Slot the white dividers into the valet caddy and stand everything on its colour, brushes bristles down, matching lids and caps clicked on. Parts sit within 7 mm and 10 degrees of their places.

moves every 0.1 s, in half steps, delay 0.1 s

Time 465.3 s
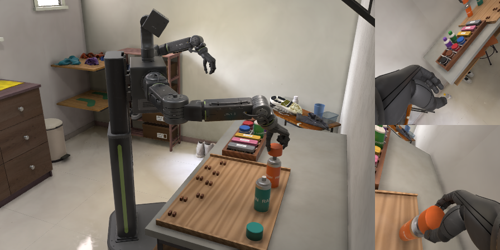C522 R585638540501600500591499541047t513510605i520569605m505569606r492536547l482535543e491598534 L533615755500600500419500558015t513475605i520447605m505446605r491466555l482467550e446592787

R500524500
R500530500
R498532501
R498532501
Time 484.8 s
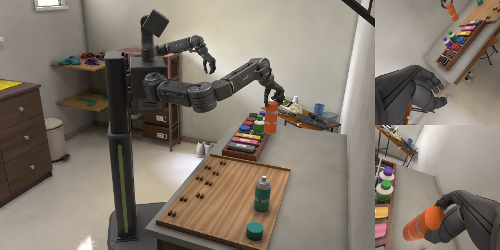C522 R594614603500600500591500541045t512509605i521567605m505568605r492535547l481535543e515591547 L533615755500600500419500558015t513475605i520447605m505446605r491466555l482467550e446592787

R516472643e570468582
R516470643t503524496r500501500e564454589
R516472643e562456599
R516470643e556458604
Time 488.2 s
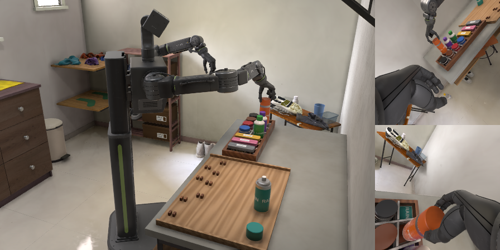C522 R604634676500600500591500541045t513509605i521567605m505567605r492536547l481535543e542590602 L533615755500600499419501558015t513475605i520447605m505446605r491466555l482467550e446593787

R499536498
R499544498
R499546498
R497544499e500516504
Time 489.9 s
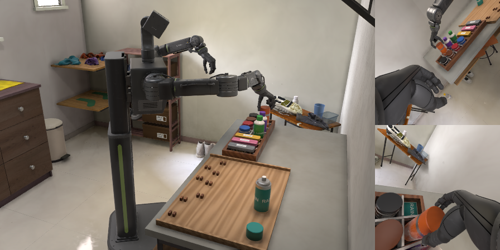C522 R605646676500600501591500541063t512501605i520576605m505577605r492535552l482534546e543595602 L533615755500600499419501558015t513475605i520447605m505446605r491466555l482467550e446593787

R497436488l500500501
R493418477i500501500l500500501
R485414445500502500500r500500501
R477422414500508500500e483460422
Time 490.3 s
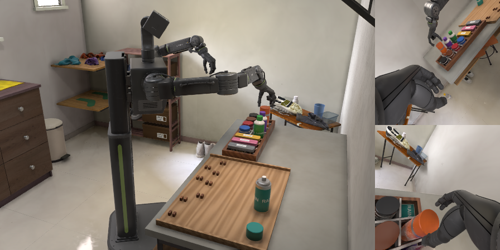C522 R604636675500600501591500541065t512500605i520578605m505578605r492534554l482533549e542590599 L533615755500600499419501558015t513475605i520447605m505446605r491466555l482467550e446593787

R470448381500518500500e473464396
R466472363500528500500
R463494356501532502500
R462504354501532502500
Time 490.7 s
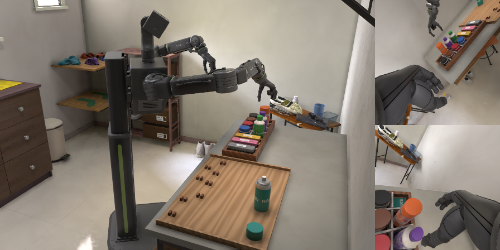C522 R600628657501600501595499532065t512500605i520578605m505579605r492534555l482533550e537585581 L533615755500600499419501558015t513475605i520447605m505446605r491466555l482467550e446593787

R462512354499530503500
R464512353498528501500
R463512352498526501500e434510398
R463512352498526501500e431512405
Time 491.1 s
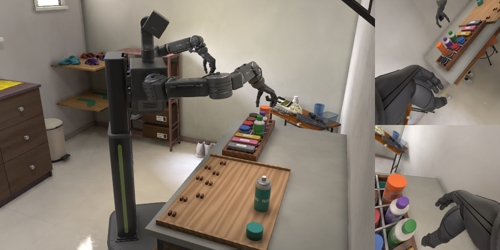C522 R594629634501600502599499516065t512500605i520578605m505579605r492534555l482533550e528587563 L533615755500600499419501558015t513475605i520447605m505446605r491466555l482467550e446593787

R463514352498526501500e423514408
R464514353498526501500e420518414
R462514354499526503500
R462512354501526502500
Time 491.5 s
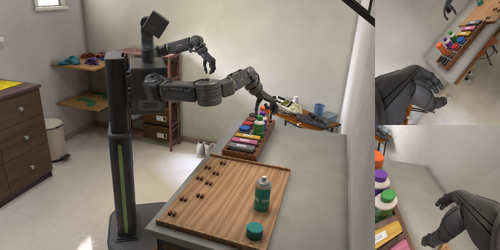C522 R590631614501600501600499503065t512500605i520578605m505579605r492534555l482533550e519589552 L533615755500600499419501558015t513475605i520447605m505446605r491466555l482467550e446593787

R462512354500526500500
R462512354498526501500
R463512356498526501500
R463512356498526501500
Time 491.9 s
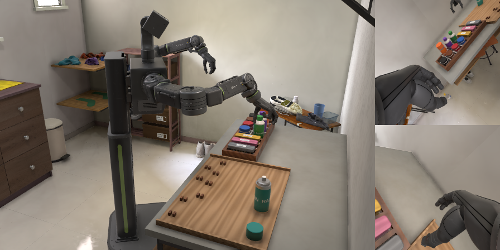C522 R584633590501600501599499489065t512500605i520578605m505579605r492534555l482533550e504593540 L533615755500600499419501558015t513475605i520447605m505446605r491466555l482467550e446593787

R463512356498526501500
R463512356498526501500
R463512356498528501500
R465512355500528500500
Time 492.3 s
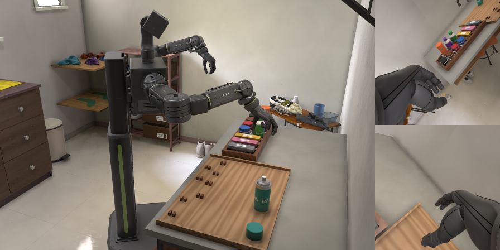C522 R578635564501600501596500473065t512500605i520578605m505579605r492534555l482533550e487598533 L533615755500600499419501558015t513475605i520447605m505446605r491466555l482467550e447593787

R464510358500526500500
R463512356498526501500
R463512356498526501500e446518494
R463510356497526499500e456518496
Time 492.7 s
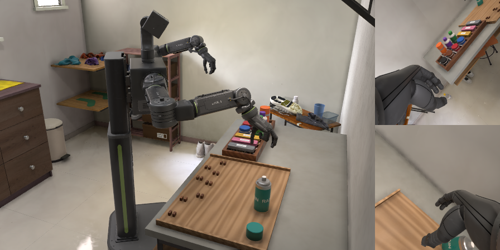C522 R572637541500600501591500459065t512500605i520578605m505579605r492534555l482533550e476601531 L533615755500600500419501558015t513475605i520447605m505446605r491466555l482467550e447593787

R463510356497526499500e461518496
R463512356498526501500e471512498
R464512358498526501500e479506499
R464512358500526500500e487504500
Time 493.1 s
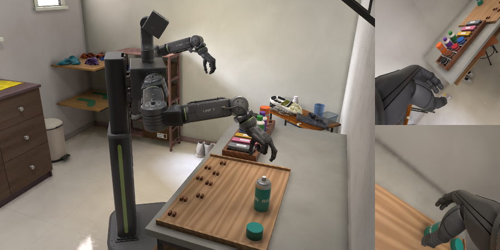C522 R568639521501600500586500448065t512500605i520578605m505579605r492534555l482533550e472603530 L533615755500600500419501558015t513475605i520447605m505446605r491466555l482467550e447593787

R464510358499526498500e496502500
R463510356497528499500e504500500
R464512358497530499500e516496501
R465518360498530501500e526492503
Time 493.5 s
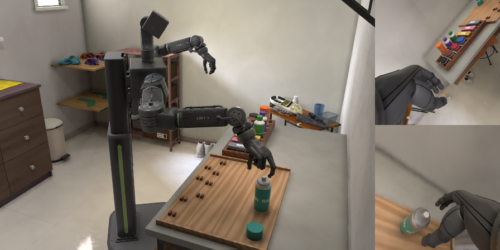C522 R562641498501600501577500437065t512500605i520578605m505579605r492534555l482533550e470603530 L533615755500600500419500558015t513475605i520447605m505446605r491466555l482467550e447593787

R466534368498528501500e539492504
R470552379498524501500
R476574403497518499500
R482586429
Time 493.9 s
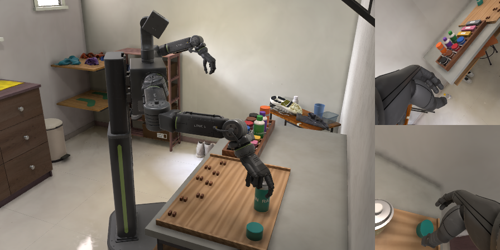C522 R556648474500600501566501424065t512500605i520578605m505579605r492534555l482533550e478602531 L533615755500600500419500558015t513475605i520447605m505446605r491466555l482467550e447593787

R488580457
R494564478
R497538493
hold
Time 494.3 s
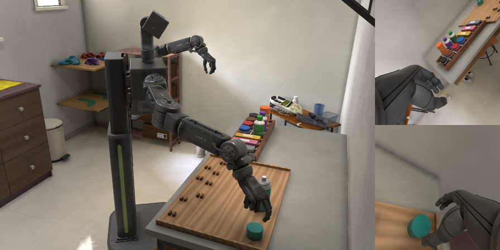C522 R555659467500600500563500423065t512500605i520578605m505579605r492534555l482533550e483602532 L533615755500600500419500558015t513475605i520447605m505446605r491466555l482467550e447593787

hold
hold
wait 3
R500498504
hold
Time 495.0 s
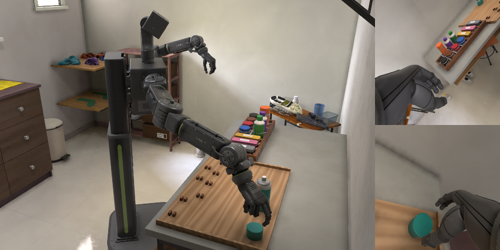C522 R554662466501600500563499422065t512500605i520578605m505579605r492534555l482533550e483602532 L533615755500600500419500558015t513475605i520447605m505446605r491466555l482467550e447593787

hold
hold
hold
R496514502
R496528502
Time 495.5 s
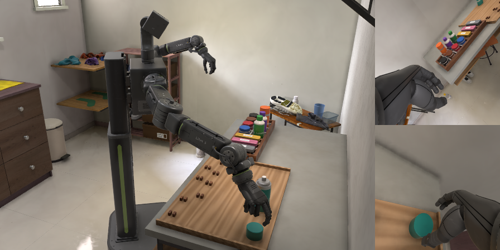C522 R555662467501600500563499422065t512500605i520578605m505579605r492534555l482533550e483602532 L533615755500600500419500558015t513475605i520447605m505446605r491466555l482467550e447593787

R497544504501500502500
R498552501
R498552501
R498546501t500501500i500498500m500497500
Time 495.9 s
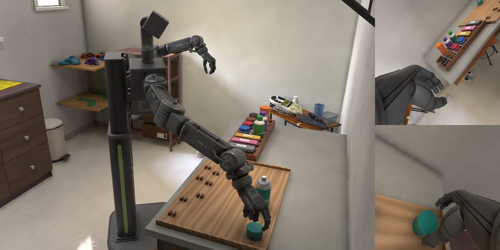C522 R555669467500600500563500422065t512500605i520578605m505579605r492534555l482533550e487603533 L533615755500600500419500558015t513475605i520447605m505446605r491466555l482467550e447593787

R498530501t500504500i500496500m500495500
R498516501i500496500m500495500
R498506501t500504500i500496500m500495500
Rt500504500i500496500m500495500
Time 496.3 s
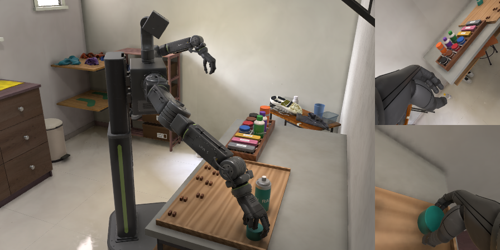C522 R555674467500600500563500422058t512503605i520574605m505574605r492534555l482533550e489604534 L533615755500600500419500558015t513475605i520447605m505446605r491466555l482467550e447593787

Ri500496500m500495500
Rt500504500i500495500m500495500
Ri500495500m500495500
Rt500499500i500495500m501500500
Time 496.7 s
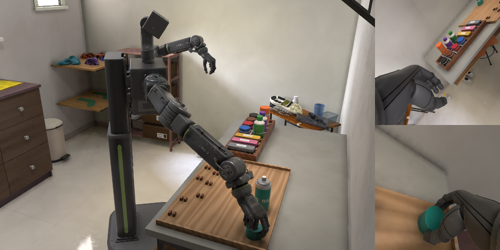C522 R555674467500600500563500422050t512506605i520570605m505569605r492534555l482533550e490604534 L533615755500600500419500558015t513475605i520447605m505446605r491466555l482467550e447593787

Rt500501500i500499500m500499500
Rt501507500i500499500m500498500
Rt501513499i499497499m500495499r500500498l500500498
Rt501514499i499495499m500494498l501500498
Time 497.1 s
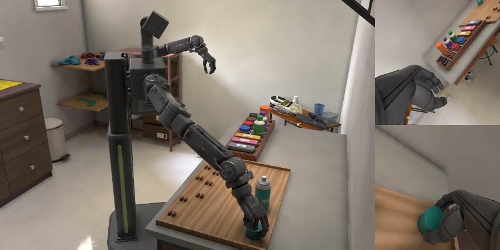C522 R555674467500600500563500422049t512506605i520568606m505568605r492534555l482533550e490604534 L533615755500600500419500558015t513475605i520447605m505446605r491466555l482467550e447593787

R498488501i499493499m500492498r500500497
R498472501i500492500l501500498
R500442504t500513499r500500498
R501410511r500500498l500500498
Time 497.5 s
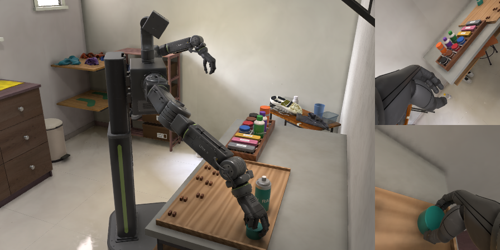C522 R555673467500600500563500422047t513508605i520568605m505567605r492533552l483533547e489604533 L533615755500600500419500558015t513475605i520447605m505446605r491466555l482467550e447593787

R503392516
R504392522r500500498l500500498
R506406526497490499500
R507424530497476499500
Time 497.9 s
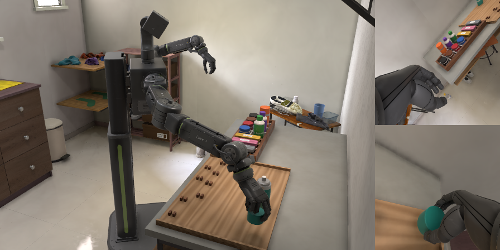C522 R556657470500600500563500423046t513508605i520567606m505567605r492533550l482533545e480602531 L533615755500600500419500558015t513475605i520447605m505446605r491466555l482467550e447593787

R511434537500458500500i499494499m500493499r500501498l500501499
R515438550500442500500
R521440563502430499500
R525444577500424500500
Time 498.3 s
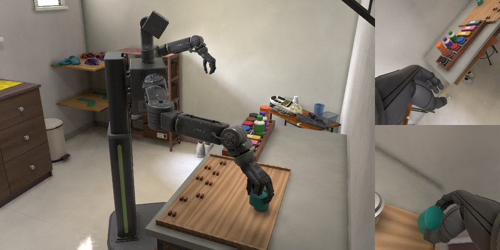C522 R557647475500600500576500435046t513508605i520567605m505567605r492534548l482534544e477602531 L533615755500600500419500558015t513475605i520447605m505446605r491466555l482467550e447593787

R529448584502422499500r499501499l500501499
R529452586502422499500
R527458580502422499500
R523468571502424499500
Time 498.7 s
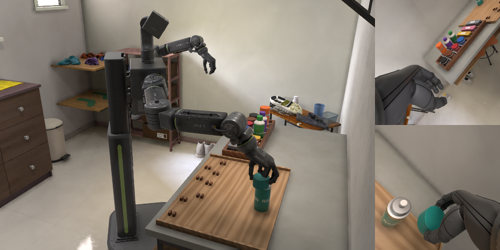C522 R562639487500600499596500472046t513508605i520567605m505567605r492535547l482535543e476601531 L533615755500600500419500558015t513475605i520447605m505446605r491466555l482467550e447593787

R519478559501434497500
R517490550502450499500
R513504541502470499500
R508520531
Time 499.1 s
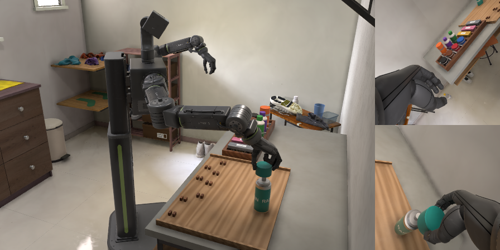C522 R565635497501600500600499509046t513508605i520567605m505567605r491535547l482535543e480600531 L533615755500600500419500558015t513475605i520447605m505446605r491466555l482467550e447593787

R504524522500494500500
R502518513
hold
hold
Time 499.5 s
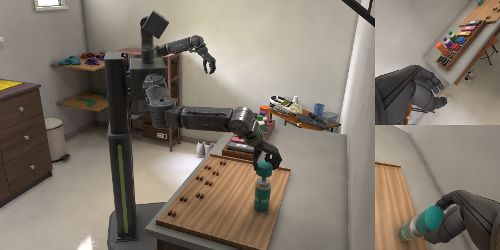C522 R567638501500600500599500516046t513508605i520567605m505567605r491535547l482535543e480600531 L533615755500600500419500558015t513475605i520447605m505446605r491466555l482467550e447593787

hold
hold
R499506503
R501514502
R501524502
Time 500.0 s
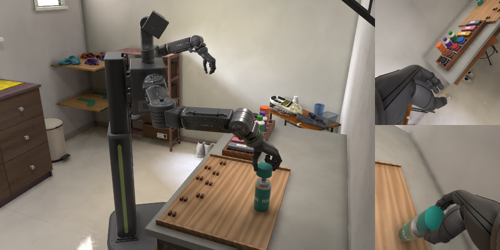C522 R567639501500600500599500516046t513508605i520567605m505567605r491535547l482535543e480600531 L533615755500600500419500558015t513475605i520447605m505446605r491466555l482467550e447593787

R500528500
R498530501
R496530502
R498526501500500500500
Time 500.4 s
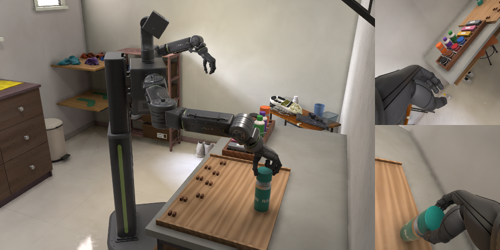C522 R567644501500600500599500516046t513508605i520567605m505567605r491535547l482535543e480601531 L533615755500600500419500558015t513475605i520447605m505446605r491466555l482467550e447593787

R498522501t500510499i499495499m500495499r500501500
Rt500503500i500498500m500498500
R498504501t500499500i500501500m500501500r500499500
R498496501t500499500i500502500r500499500
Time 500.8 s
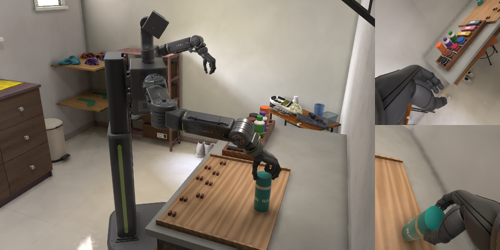C522 R567647501500600500599500516048t512506605i520568605m505567605r492535547l482535543e480601531 L533615755500600500419500558015t513475605i520447605m505446605r491466555l482467550e447593787

R498492501t500499500i500502500m500502500
R498482501t500498500i500503500m500503500
R496470500t500495500i500507500m500507500r500500501l500499501
R488464499t500496500i500506500r500500503
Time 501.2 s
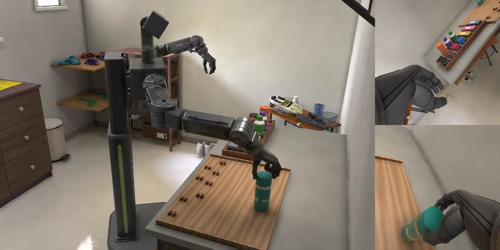C522 R567645501500600500599500516055t512504605i520572605m505572605r492535547l482535543e480601531 L533615755500600500419500558015t513475605i520447605m505446605r491466555l482467550e447593787

R479466499t500499500r500501504l500498504
R465476497m500502500r500499505l500499503
R455488495r500499503e460516495 Le501500502
R453500494r500500502l501500504
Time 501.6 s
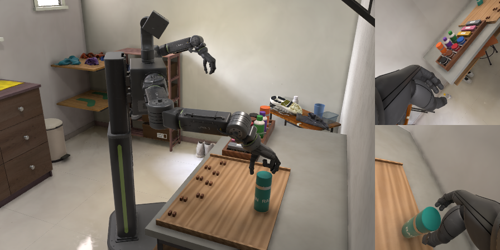C522 R563641501500600500599500516060t512503605i520576605m505576605r492534552l481533546e476601531 L533615755500600500419500558015t513475605i520447605m505446605r491466555l482467550e447593787

R458510495r500500502
R470522497l501499502
R484530499r500500502l500500501
R494532501
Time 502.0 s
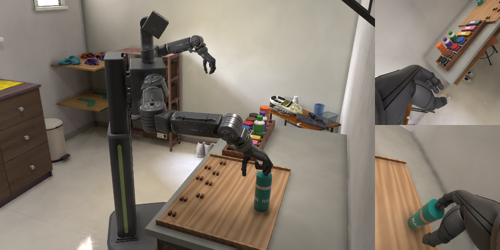C522 R558643500501600500599499516061t512503605i520576605m505576605r492534554l482533549e472603530 L533615755500600500419500558015t513475605i520447605m505446605r491466555l482467550e447593787

R496536500r500500501
R496538497
R497534495m501497502
R497520495i501498501
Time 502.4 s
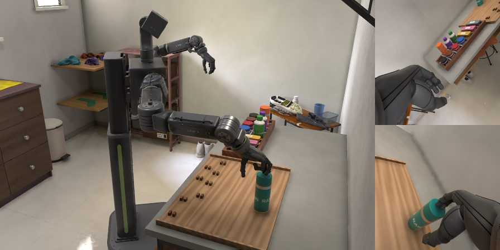C522 R558644501504600500599496516062t512503605i519578605m504578604r492534555l482533550e470604530 L532615756501600499419501558015t513475605i520447605m505446605r491466555l482467550e447593787

R500506496m501496502
R503492496i501497501m501495503
R508482498i500496501
R521480501m501495502
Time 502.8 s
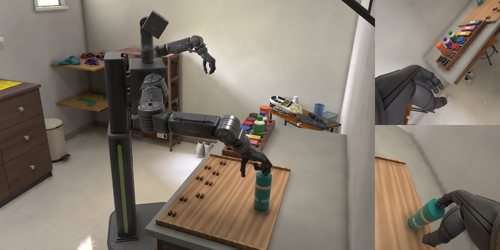C522 R558643500502600500599498516060t512503605i520575606m505576606r492534555l482533550e471604530 L533615755500600500419500558015t513475605i520447605m505446605r491466555l482467550e447593787

R534484506i500500499
R545490510m500501499
R545500510m500503499
R532512507i500501500
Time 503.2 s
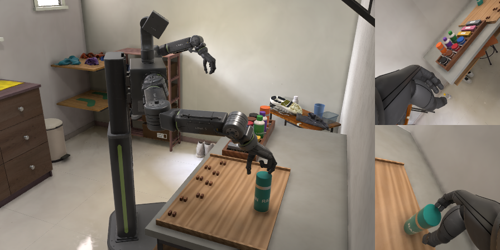C522 R564641501500600500599500516059t512503605i520575605m506574606r492534555l482533550e477601531 L533615755500600500419500558015t513475605i520447605m505446605r491466555l482467550e447593787

R517524503
R505530502
R500528500t500502500i500496500m499498499
R498522501t500504500i500494500m499495499
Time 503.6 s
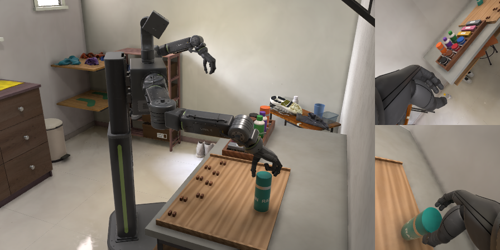C522 R567645501500600500599500516059t512503605i520575605m506575606r492534555l482533550e480601531 L533615755500600500419500558015t513475605i520447605m505446605r491466555l482467550e447593787

Rt500504500i500494500m500495500
Rt500504500i500494500m500495500
Rt500504500i500495500m500495500
Rt500504500i499500500m500495500
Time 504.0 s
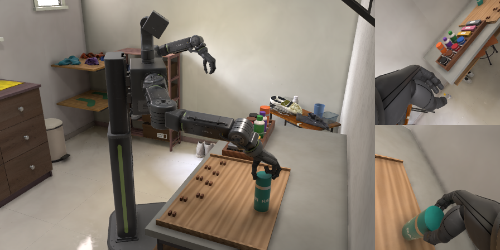C522 R567647501500600500599500516049t512507605i520569605m505569605r492534555l482533550e480601531 L533615755500600500419500558015t513475605i520447605m505446605r491466555l482467550e447593787

R498500501t500499500i500501500m500495500
Rt500503500i500498500m500499500
Rt501508500i500495500m500497499r500500499l500500499
Rt501514499i499493500m500496499r500500497l500500498
Rm500495499l501500498
Rt501513499i499492499m500494499l501500498
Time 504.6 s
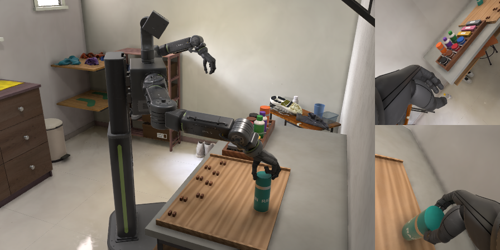C522 R567647501500600500599500516047t513508605i520568605m505568605r492534553l482533549e480601531 L533615755500600500419500558015t513475605i520447605m505446605r491466555l482467550e447593787

Rr500500498l501500498
R496500500r500500498l500500498
Rr500500498l500500498
hold
Rm500494499r500500498l500500498
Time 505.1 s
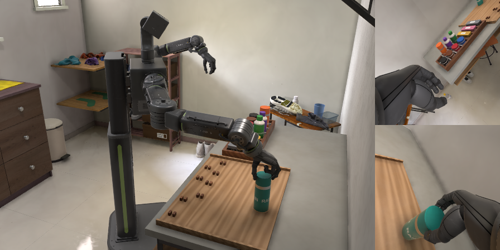C522 R567647501500600500599500516046t513508605i520568605m505567605r492534550l482533546e480601531 L533615755500600500419500558015t513475605i520447605m505446605r491466555l482467550e447593787

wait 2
R499482507t501519497i499490499m500491498r500501499l500501499
R502466519t501523496i499488498m500489497
R511448550t501524495i499487498m500488497
R519440586500498500500t501524496r499501499l500501499
